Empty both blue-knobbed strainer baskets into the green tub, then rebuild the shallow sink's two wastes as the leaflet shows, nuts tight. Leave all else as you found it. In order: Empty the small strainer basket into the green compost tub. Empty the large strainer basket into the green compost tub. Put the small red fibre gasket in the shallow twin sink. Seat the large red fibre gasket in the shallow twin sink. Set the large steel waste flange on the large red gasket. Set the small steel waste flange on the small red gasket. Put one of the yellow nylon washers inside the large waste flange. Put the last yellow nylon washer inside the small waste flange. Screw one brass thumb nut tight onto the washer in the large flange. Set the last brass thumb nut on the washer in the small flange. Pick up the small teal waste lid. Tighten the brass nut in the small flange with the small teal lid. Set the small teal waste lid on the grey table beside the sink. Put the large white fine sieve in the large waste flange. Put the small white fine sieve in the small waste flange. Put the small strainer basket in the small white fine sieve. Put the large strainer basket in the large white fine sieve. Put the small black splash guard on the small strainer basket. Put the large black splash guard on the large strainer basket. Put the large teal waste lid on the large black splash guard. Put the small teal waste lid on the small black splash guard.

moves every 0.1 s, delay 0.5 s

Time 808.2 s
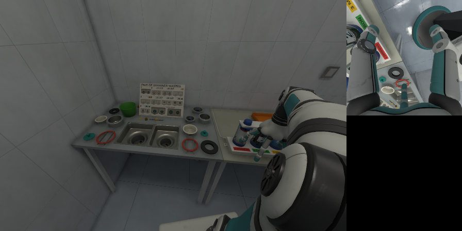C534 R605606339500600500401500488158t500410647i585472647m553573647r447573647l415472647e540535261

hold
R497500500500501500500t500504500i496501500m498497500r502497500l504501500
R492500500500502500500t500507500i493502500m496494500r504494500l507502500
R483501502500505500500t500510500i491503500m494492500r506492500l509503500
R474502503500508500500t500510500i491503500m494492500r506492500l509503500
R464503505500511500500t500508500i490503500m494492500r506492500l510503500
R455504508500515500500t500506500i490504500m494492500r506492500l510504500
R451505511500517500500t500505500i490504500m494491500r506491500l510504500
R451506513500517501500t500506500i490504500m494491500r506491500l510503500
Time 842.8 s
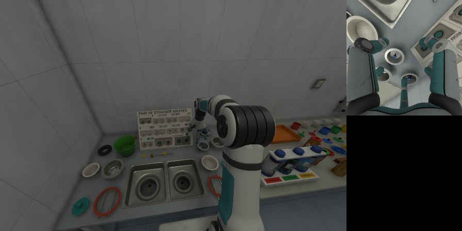C535 R543645398500600501511499599114t500435646i561480647m538552647r462552647l439480647e543544303

R520511543500495500500
R520511543501495500500
R518511542501495500500
R517512540501495499500
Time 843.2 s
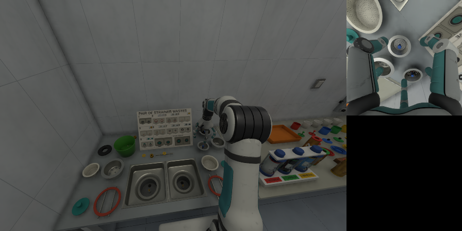C535 R557649406500600500504500600116t500434647i562480647m538553647r461553647l438480646e547550312

R514516531501496499500
R510519520501497500500
R505516510
R501511503
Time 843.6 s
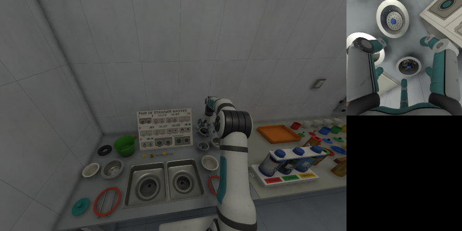C535 R565655425499600499496501600116t500434647i562480647m538553647r461553647l438480646e552565328

R500505500
hold
hold
hold
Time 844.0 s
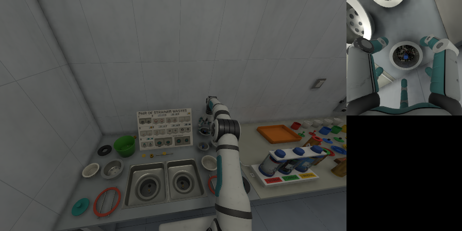C535 R571663439500600499489501599116t500434647i562480647m538553647r461553647l438480646e555583340

hold
R499502499
R499506499
R498512499
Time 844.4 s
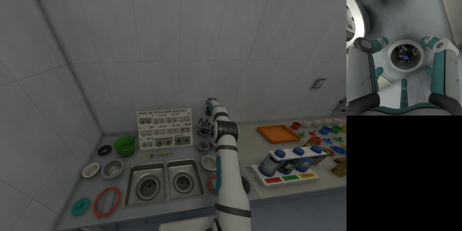C535 R572666441500600500489500599116t500434647i562480647m538553647r461553647l438480646e555586341

R498517499
R499519499
R500518500
R500514499
R500508499
R500502499
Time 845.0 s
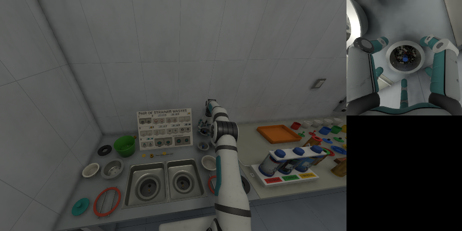C535 R571669441500600500489500599116t500434647i562480647m538553647r461553647l438480646e555586342

hold
Rt500504500i499500500m500499500r501499500l502501500
Rt500507500i496501500m498496500r503496500l505502500
Rt500506500l505502500
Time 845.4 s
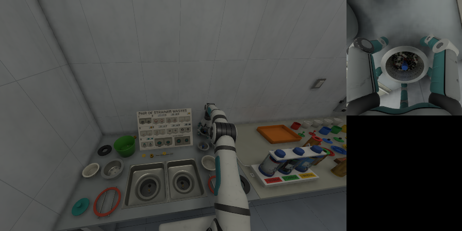C535 R571677441500600500489500599116t500434647i562480647m538553647r461553647l438480646e555589343

Rt500502500i496501500m497497500r503496500l505502500
Ri496501500m497497500r503496500l505502500
Rt500501500i496501500m497496500r503496500l505502500
Rt500504500i496501500m497496500r503496500l505501500
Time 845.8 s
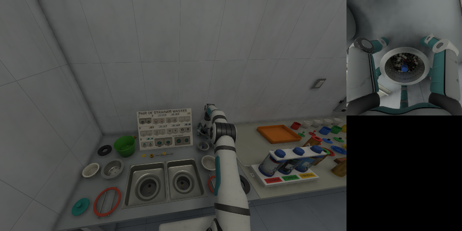C535 R571678441500600500489500599114t500436647i562480647m539553647r461553647l439480646e555590343

Rt500505500i496501500m497496500r503496500l505501500
Rt500505500i496502500m497496500r503496500l505501500
Rt500505500i495502500m497496500r503496500l505502500
Rt500505500i495502500m497496500r503496500l504502500
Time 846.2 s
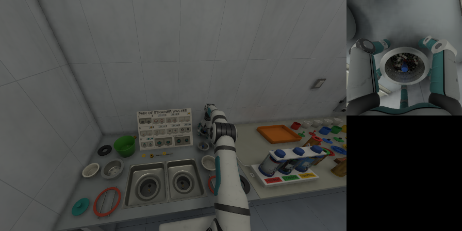C535 R571678441500600500489500599104t500440647i557481647m535549647r465548647l445482646e555590343

Rt500500501i495501500m497496500r500499500l504502500
Rt500499500i495501500m500500499l504501500
Ri495502500m501501500r500501500l504501501
Ri495502500m501501500l500500501
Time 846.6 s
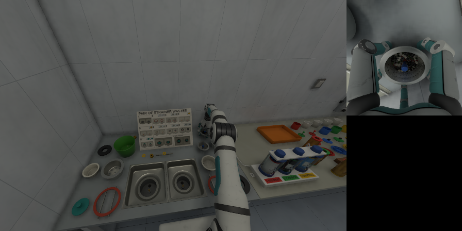C535 R571678441500600500489500599093t500445647i553483647m532544647r468544647l450484646e555590343

Ri495502500l499500500
Rt500503500i496501499m497496500r503496500l504501499
Rt500507499i492502497m494492498r506492498l510503497
Rt500508499i492503497m494491498r506491498l511503497
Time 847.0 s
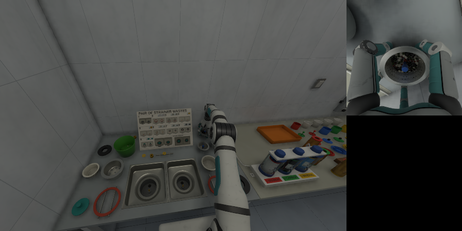C535 R571678441500600500489500599089t500446647i547484647m530542647r469542647l454485646e555590343

Ri492503498l509503498
Rt500504499
R500495499
R500491499
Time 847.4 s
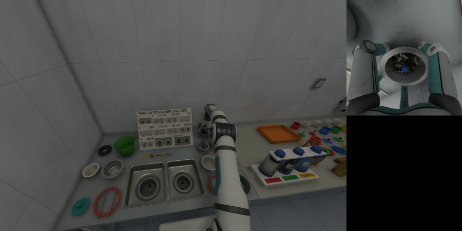C535 R571678441500600500489500599087t500447647i543486647m530541647r470542647l455486647e555590343

R500484499r505494499
R500480499
R500482499
R500488499
hold
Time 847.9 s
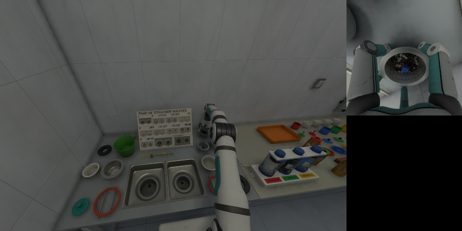C535 R571678441500600500489500599083t500450646i542486646m529539646r471540646l457486646e555589343

hold
R501499498
hold
R500498498
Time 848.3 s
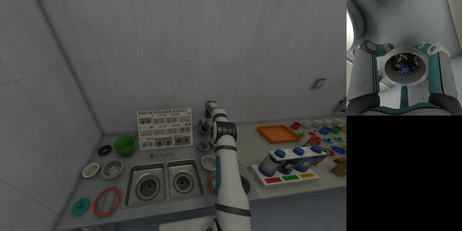C535 R571671441500600500489500599083t500450646i542486646m529539646r471540646l457486646e555587342

R498496496
R496493491
R494487484
R491481477
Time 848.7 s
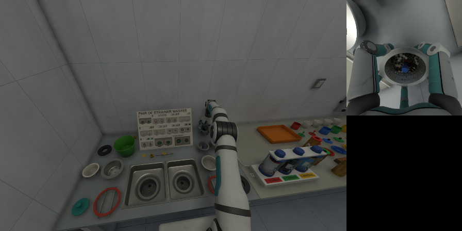C535 R571670441500600500489500599083t500450646i542486646m529539646r471540646l457486646e555587342

R488475470
R486472464
R485470462
R484470462
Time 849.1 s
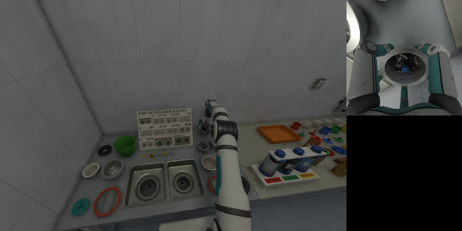C535 R570668439500600500489500599083t500450646i542486646m529539646r471540646l457486646e555583340

R484470462
R484469462
R482468464
R478468468m495494499l508504499
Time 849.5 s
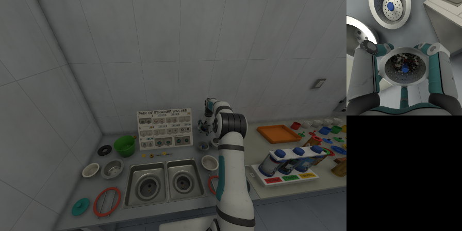C535 R565659427500600500489500599083t500450646i542486646m529539646r471540646l457486646e552566329

R473467475
R470467483
R471472491
R476478497
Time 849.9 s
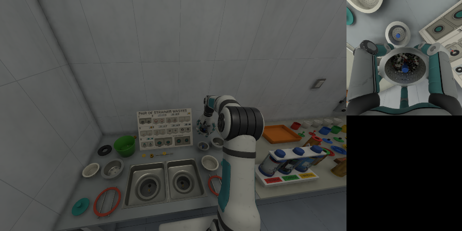C535 R558646410500600501489499599083t500450646i542486646m529539646r471540646l457486646e548551313

R483485499
R490490500
R496495500
hold
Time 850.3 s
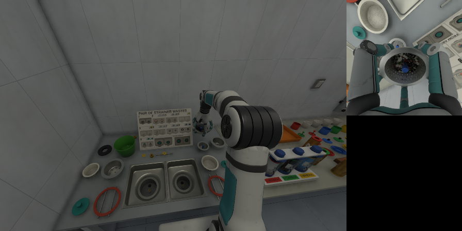C535 R547632400500600500489500599083t500450646i542486646m529539646r471540646l457486646e543543301

R501499499
hold
hold
hold
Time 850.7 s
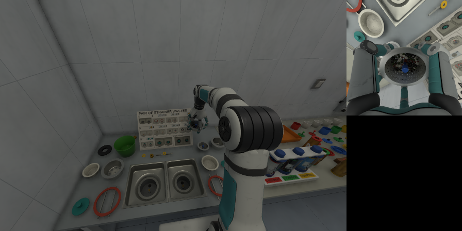C535 R538625399500600500489500599083t500450646i542486646m529539646r471540646l457486646e541542299

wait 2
R501499498
hold
R501499499
hold
R501501499
R501506499e500507500
R501513499e500515500
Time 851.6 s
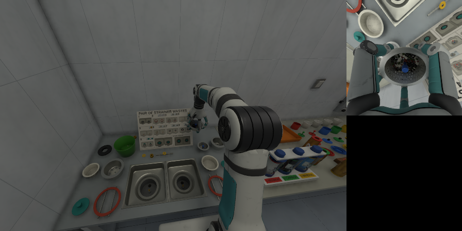C535 R538624399500600500489500599083t500450646i542486646m529539646r471540646l457486646e541542299

R501520499e500520501
R501524499e500521501
R501524499e500521501
R501520499e500521501
R501517499e500521500
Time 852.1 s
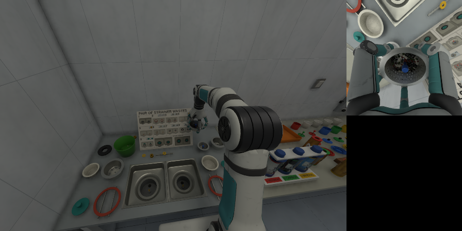C535 R538625399500600500489500599083t500450646i542486646m529539646r471540646l457486646e541542299

R501518499e500521500
R501520499e500521501
R501520499e500521501
R500519499e500521501
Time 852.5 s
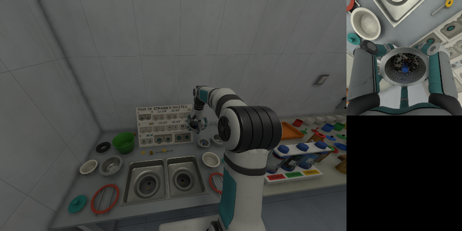C535 R538626399500600500489500599083t500450646i542486646m529539646r471540646l457486646e541544299

R500518499e500521500
R501514499e500521500
R501508500t500503500i493504499m494494499l509503498e500515500
hold
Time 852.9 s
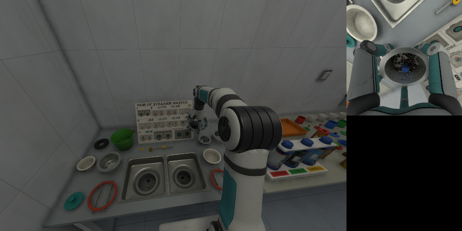C535 R538626399500600500489500599083t500450646i542486646m529539646r471540646l457486646e541542299

hold
hold
hold
hold
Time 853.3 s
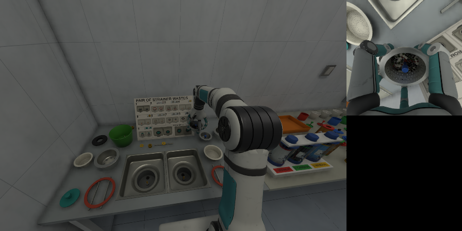C535 R538625399500600500489500599083t500450646i542486646m529539646r471540646l457486646e541542299

R499495498
R495490498
R484490499502499501500
R472493499503499503500
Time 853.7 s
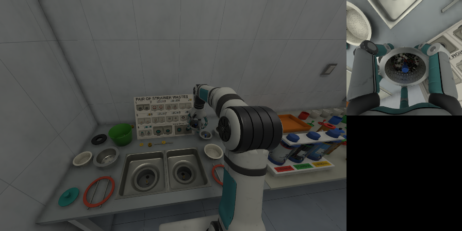C535 R538624399500600500489500599083t500450646i543487646m529540646r471540646l457486646e541542299

R461493499503500504500
R453493498504500504500
R449493498504499504500
R449492498504499504500
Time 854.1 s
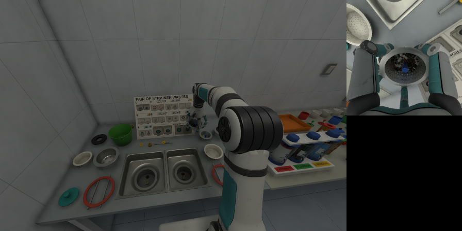C535 R536622399500600500489500599083t500450646i543487646m528540646r471540646l457486646e541542298

R450493498504500504500
R450493498505500505500
R450492498505499505500i492502498m495493499l508504498
R450492499504499505500
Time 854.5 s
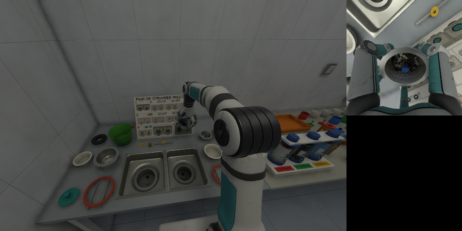C535 R517619399495600506488494599083t500450646i543487646m528540646r471540646l457486646e537541296

R450493498504499504500
R450493498505499504500
R450492498505500505500
R450492499504500505500
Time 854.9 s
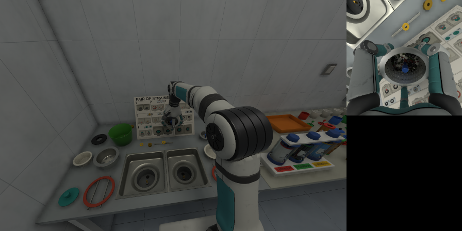C535 R494617399489599512489487598083t500450646i543487646m528540646r471540646l457486646e533541295

R450493498504499505500
R449493498504499505500
R450492498505499504500
R450492498505499504500
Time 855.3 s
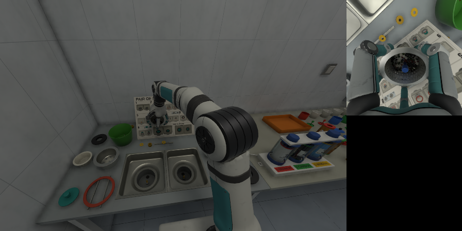C535 R471614398483597518488479597083t500450646i542486646m529539646r471540646l457486646e527542295

R450492498504500505500
R450492498504500505500
R451493498505499505500
R453494498505499505500
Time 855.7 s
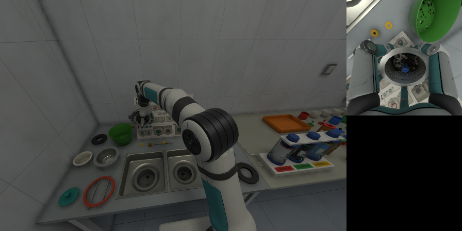C535 R448611398477594524489473596083t500450646i542486646m529539646r471540646l457486646e520545298

R461498499504500504500
R472506499503500503500
R485516499503499503500
R495522499503499504500
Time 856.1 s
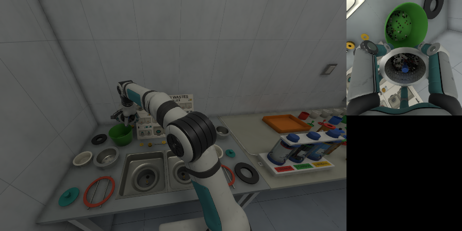C535 R425608398471591530490466594083t500450646i542486646m529539646r471540646l457486646e511550301

R499517499505500506500
R500509500507500507500
R500502500510500509500i493504499l509502498
R499499501512500512500
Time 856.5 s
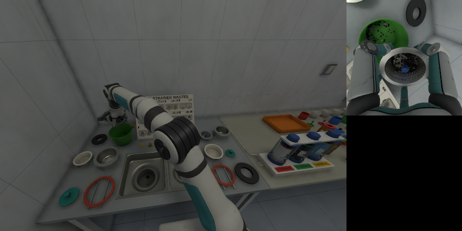C535 R409609398467588535492461592083t500450646i542486646m529539646r471540646l457486646e503556304

R499497501512500513500
R500497502512500512500
R500497501513500512500
R500497500513500513500
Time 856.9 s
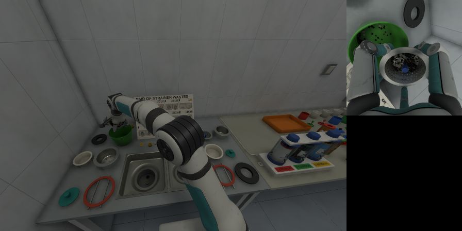C535 R408616398460582540494454589083t500450646i542486646m529539646r471540646l457486646e505553301

R500494499513499513500
R501493499513500513500
R502492499512500513500i492503498r505495499l508504498
R503492499513500512500
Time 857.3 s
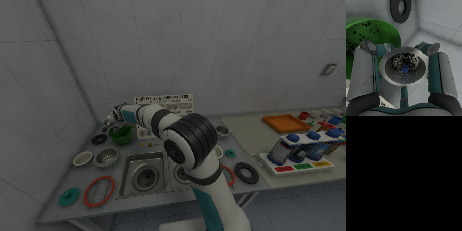C535 R406615400447565554504439579083t500450646i543487646m529539646r471540646l457486646e510548296

R503492498513500512500
R503492497512500513500
R503492497513500513500
R504491497513500513500
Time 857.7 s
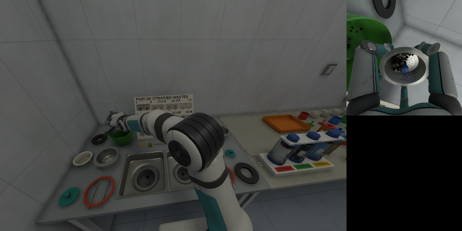C535 R406613400436542564517426565083t500450646i543487646m529539646r471540646l457486646e512546294

R504489496513500513500
R505487496513500513500
R505486495513500513500
R506485495513500513500
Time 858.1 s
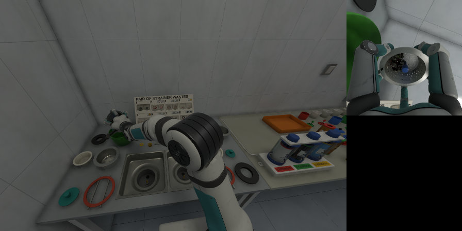C535 R406609400430513570534420549083t500450646i542486646m529539646r471540646l457486646e512546294

R506484494513500513500
R506484494512500512500
R505485494511500511500
R505487495509500509500
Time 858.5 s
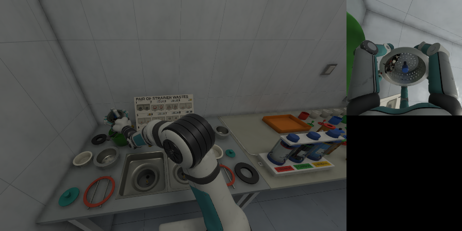C535 R408604399430486570549420533083t500450646i542486646m529539646r471540646l457486646e509549297

R504492497506500506500
R503494498504500504500
hold
R501498499501500501500
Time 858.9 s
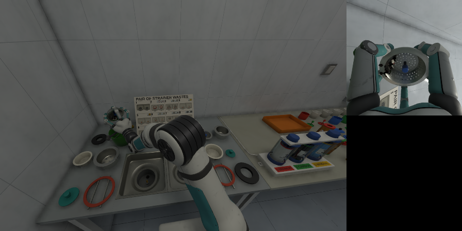C535 R410597396435461566564425519083t500450646i542486646m529539646r471540646l457486646e505552301

hold
hold
hold
hold
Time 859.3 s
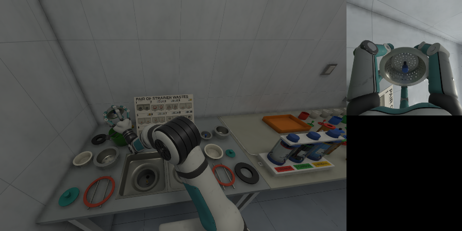C535 R411594395439451562570429513083t500450646i542486646m529539646r471540646l457486646e503555303

hold
R501500500499500499500
R500502500497500497500
R499505501495500495500
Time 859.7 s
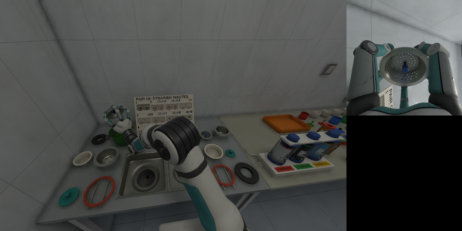C535 R411593395439450562570430512083t500450646i542486646m529539646r471540646l457486646e502555303

R498507502493500493500
R497510504490500490500
R496512504489500489500
R497513504488500488500
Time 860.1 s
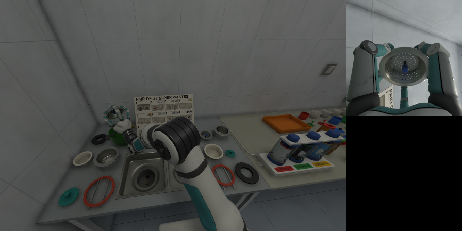C535 R411594395439452562569429513083t500450646i542486646m529539646r471540646l457486646e503555303

R497513504487500487500
R497511503487500487500
R497510502488500488500
R498508502488500488500
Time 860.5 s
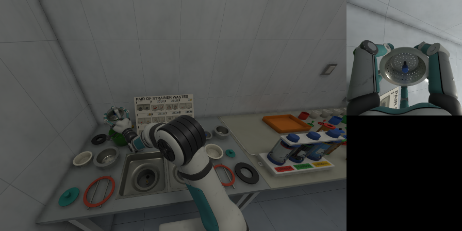C535 R410598397434465567562424521083t500450646i542486646m529539646r471540646l457486646e505552301

R498507502487500488500
R499504501487500488500
R500505501487500487500
R500505501488500487500
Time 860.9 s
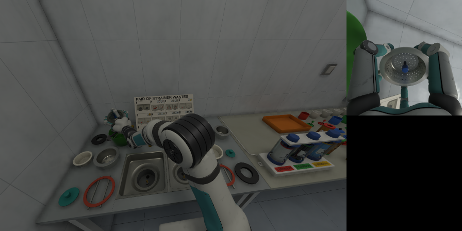C535 R407606399430494571545419537083t500450646i542486646m529539646r471540646l457486646e509549297

R500505501488500488500
R500504500488500488500
R500504500487500488500
R501503499487500488500
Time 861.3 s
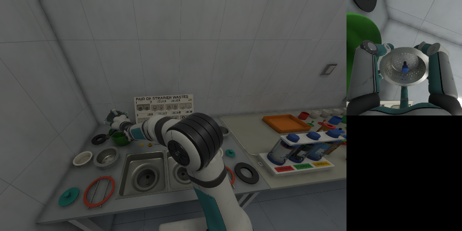C535 R406610400431520570530421553083t500450646i542486646m529539646r471540646l457486646e511546294

R503501499488500487500
R503500498488500487500
R503500497487500488500
R503500497488500488500
